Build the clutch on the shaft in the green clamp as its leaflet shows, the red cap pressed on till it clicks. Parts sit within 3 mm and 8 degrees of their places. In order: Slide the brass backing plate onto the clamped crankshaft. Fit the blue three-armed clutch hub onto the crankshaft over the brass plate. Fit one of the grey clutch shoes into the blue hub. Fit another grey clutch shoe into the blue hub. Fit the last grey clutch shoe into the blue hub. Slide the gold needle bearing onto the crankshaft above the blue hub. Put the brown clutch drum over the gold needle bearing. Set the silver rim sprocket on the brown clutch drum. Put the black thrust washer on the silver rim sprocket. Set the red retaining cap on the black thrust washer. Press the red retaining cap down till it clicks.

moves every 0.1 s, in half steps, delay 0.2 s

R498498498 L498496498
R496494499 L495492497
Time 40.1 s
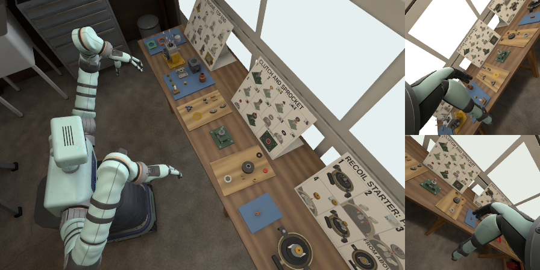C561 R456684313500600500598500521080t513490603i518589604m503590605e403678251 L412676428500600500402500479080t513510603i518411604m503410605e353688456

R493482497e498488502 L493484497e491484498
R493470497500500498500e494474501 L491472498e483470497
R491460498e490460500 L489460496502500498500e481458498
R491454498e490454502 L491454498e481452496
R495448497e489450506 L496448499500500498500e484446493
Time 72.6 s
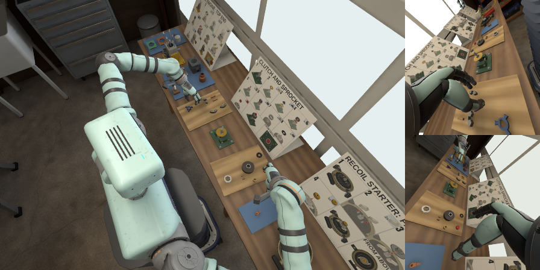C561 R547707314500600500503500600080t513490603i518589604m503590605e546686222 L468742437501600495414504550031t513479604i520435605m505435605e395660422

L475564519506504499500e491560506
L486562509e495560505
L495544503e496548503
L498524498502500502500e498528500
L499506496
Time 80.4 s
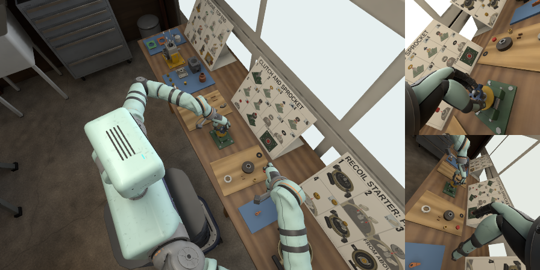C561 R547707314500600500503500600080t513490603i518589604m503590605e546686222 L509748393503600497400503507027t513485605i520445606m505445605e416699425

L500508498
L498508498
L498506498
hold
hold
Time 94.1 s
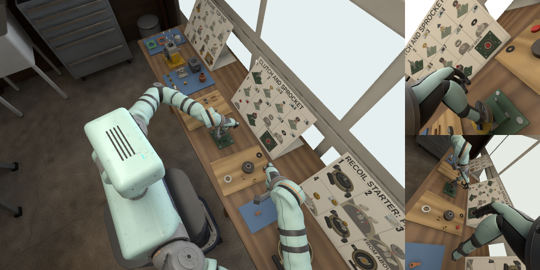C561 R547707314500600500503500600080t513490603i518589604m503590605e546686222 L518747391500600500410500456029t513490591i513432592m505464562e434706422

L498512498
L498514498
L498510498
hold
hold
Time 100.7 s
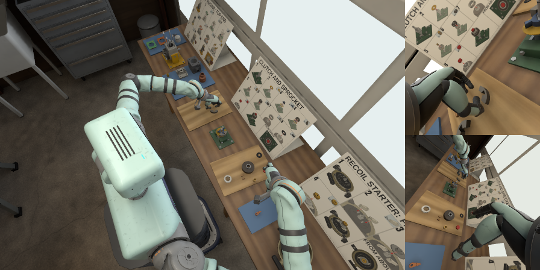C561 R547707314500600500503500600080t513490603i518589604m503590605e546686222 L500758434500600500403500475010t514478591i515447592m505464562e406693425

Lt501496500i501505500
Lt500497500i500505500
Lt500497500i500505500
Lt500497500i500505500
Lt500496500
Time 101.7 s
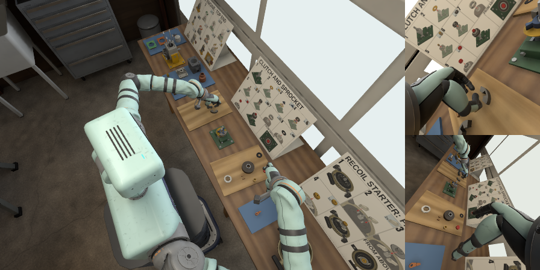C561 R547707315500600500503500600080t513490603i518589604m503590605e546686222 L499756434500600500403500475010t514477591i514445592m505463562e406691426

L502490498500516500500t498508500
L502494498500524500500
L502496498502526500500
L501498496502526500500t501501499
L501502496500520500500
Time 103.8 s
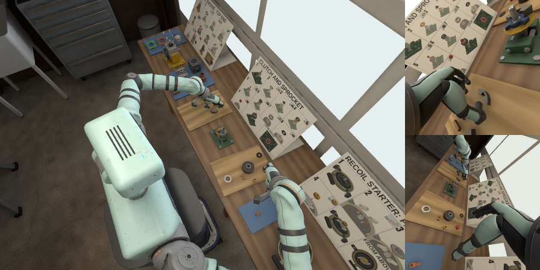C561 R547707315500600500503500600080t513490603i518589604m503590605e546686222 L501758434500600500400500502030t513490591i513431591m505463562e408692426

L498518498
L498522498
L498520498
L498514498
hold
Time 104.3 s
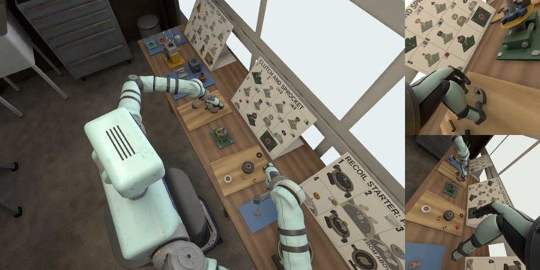C561 R547707315500600500503500600080t513490603i518589604m503590605e546686222 L501763434500600500400500502030t513490591i513431591m505463562e409696425

L499498496
Lt500498500i500503500
Lt500495500i500505500
hold
Lt501495500i501505500
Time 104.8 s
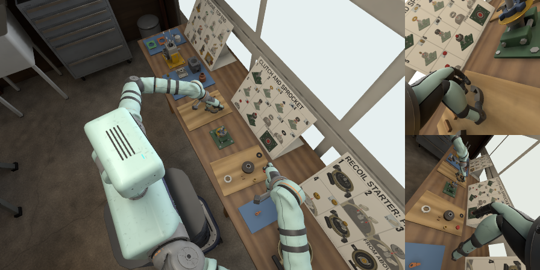C561 R547707314500600500503500600080t513490603i518589604m503590605e546686222 L501764434500600500400500502027t513488591i513434591m505463562e409697425

Lt501500500i500501500
Lt500499499i501503499
Lt500496499i501506498m500500497
Lt499493499i501507498
hold
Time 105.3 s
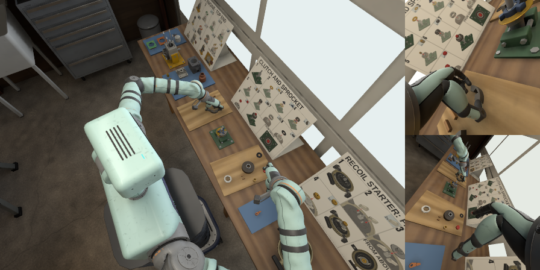C561 R547707315500600500503500600080t513490603i518589604m503590605e546686222 L501764434500600500400500502024t514487591i514436591m505463562e409697425

L498494498t500493498i501508498m500500497
L498490498
L500482498m500500497
L500474498
L500468498m500500497
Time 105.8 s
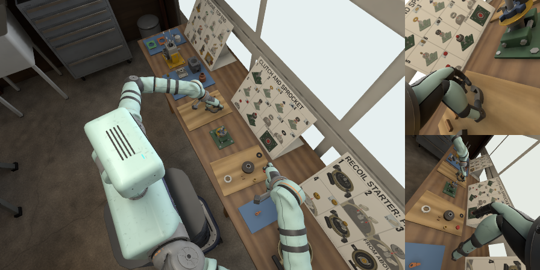C561 R547707315500600500503500600080t513490603i518589604m503590605e546686222 L501763434500600500400500502024t513486591i513435592m505463557e409695425

L500468498
L500478498
Lm500499498
hold
L498496498
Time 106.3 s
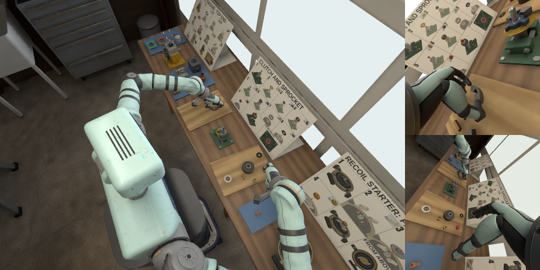C561 R547707314500600500503500600080t513490603i518589604m503590605e546686222 L501757434500600500400500502024t513486591i513435592m505463553e408692426

L497494496
L497484496
L500468498
L501442494500504500500
L500422490500510500500
L500420480500520500500
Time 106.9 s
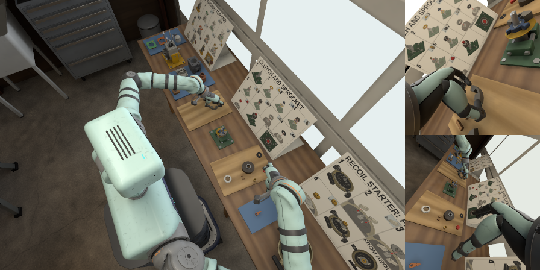C561 R547707315500600500503500600080t513490603i518589604m503590605e546686222 L501753433500600500400500502025t513486591i513435592m505462553e407688427

L502430471498530500500
L503456467498536500500
L503480467500536500500
L503494467500536500500
L503496467498536500500
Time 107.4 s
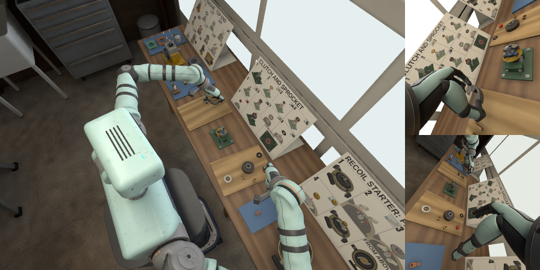C561 R547707314500600500503500600080t513490603i518589604m503590605e546686222 L501737427500600500404500526025t513486591i513435592m505462553e408682427

L503496467498536502500
L503498465500536502500
L503498465500536500500
L501496467500536500500
L503496467500536500500
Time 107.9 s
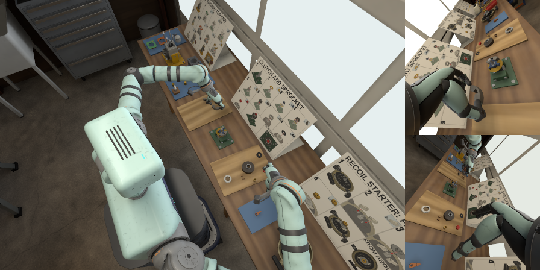C561 R547707315500600500503500600080t513490603i518589604m503590605e546686222 L503737418499600500420499560025t513486591i513435592m505462553e414687428

L503498467498536500500
L503496467498536500500
L503496467500536502500
L503496465500536502500
L503496465500536500500
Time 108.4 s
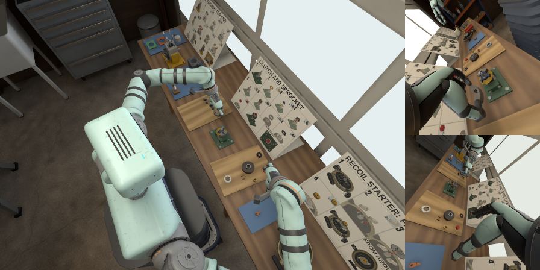C561 R547707315500600500503500600080t513490603i518589604m503590605e546686222 L504737410499600500443500582025t513486591i513435592m505462553e422691428

L501496467498536500500
L501496467498534500500
L503496467500534500500
L503498467500536500500
L501498467498534502500
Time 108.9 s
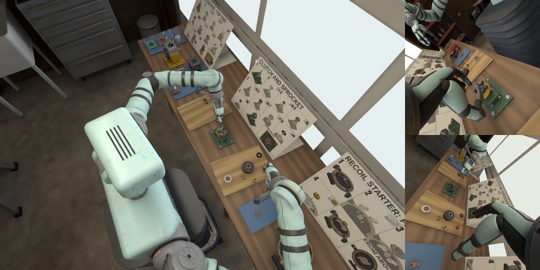C561 R547707314500600500503500600080t513490603i518589604m503590605e546686222 L505737401498600499473500596025t513486591i513435592m505462553e431694427

L502502471500532502500
L501522477500524500500
L501544484500516500500
L498544492
L498530498
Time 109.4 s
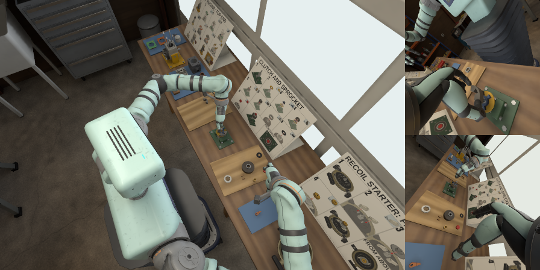C561 R547707314500600500503500600080t513490603i518589604m503590605e546686222 L506740394498600500501500600025t513486591i513435592m505462553e438698424

L498514498
hold
hold
hold
L498500500498500498500
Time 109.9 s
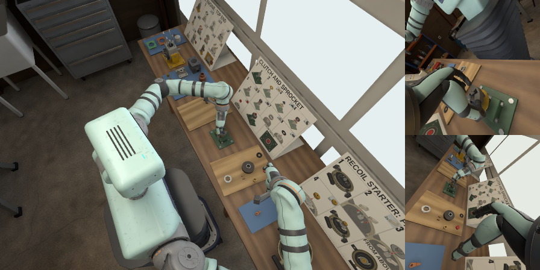C561 R547707314500600500503500600080t513490603i518589604m503590605e546686222 L506747393497600500503500600025t513486591i513435592m505462553e438700423

L498504500
L498506498
L498504498500502500500
L498502498
Lt500495499i501507498
Lt500498500i500502500
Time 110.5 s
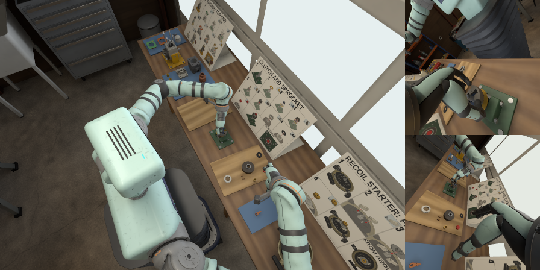C561 R547707314500600500503500600080t513490603i518589604m503590605e546686222 L505749393498600499504501600025t513486591i513435592m505462553e438702423

Lt500501500i500499500
Lt500501500i500498500
Lt500502500i500497500
Lt500503500i500497500m500501504
Lt499503500m500501506
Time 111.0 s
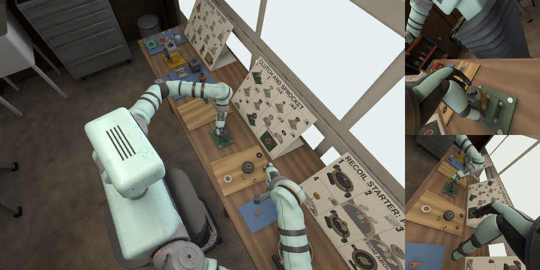C561 R547707314500600500503500600080t513490603i518589604m503590605e546686222 L505749393498600499504501600026t513487591i513434592m505462553e438702423

Lm500501507
Lt500501500m500500505
L498490498m500500504
L497484495
L492488481502500498500
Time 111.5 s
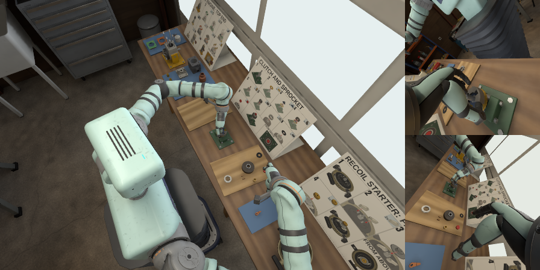C561 R547707314500600500503500600080t513490603i518589604m503590605e546686222 L505748393498600499504501600029t513490591i513432592m505464561e438701423

L487494468
L485496468502500498500
L489498476
L493498485500500498500
hold
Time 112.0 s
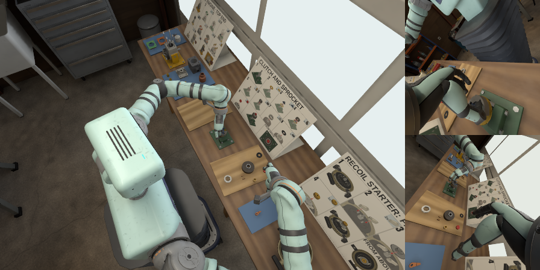C561 R547707314500600500503500600080t513490603i518589604m503590605e546686222 L503747388500600500504500600029t513490591i513432592m505464562e436701423

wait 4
L498498498
hold
hold
L500504502
L503510504
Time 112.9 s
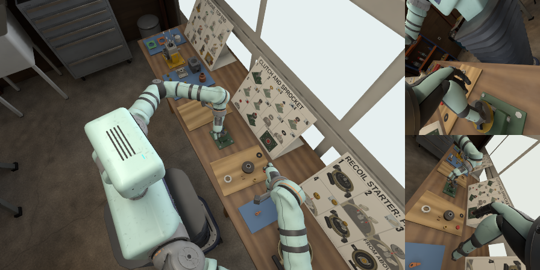C561 R547707314500600500503500600080t513490603i518589604m503590605e546686222 L503747386500600500504500600029t513490591i513432592m505464562e436702423

L500510500
L498508498
L497508496
L495506497
hold
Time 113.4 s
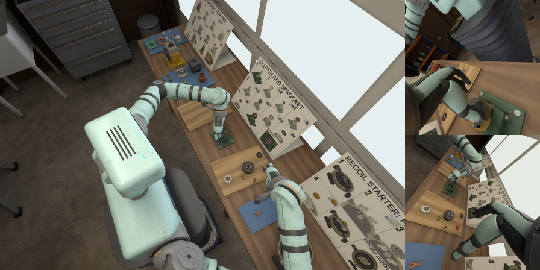C561 R547707314500600500503500600080t513490603i518589604m503590605e546686222 L503750387500600500504500600029t513490591i513432592m505464562e436703423

L498498498
hold
hold
L498492498
L498486498
L500476498
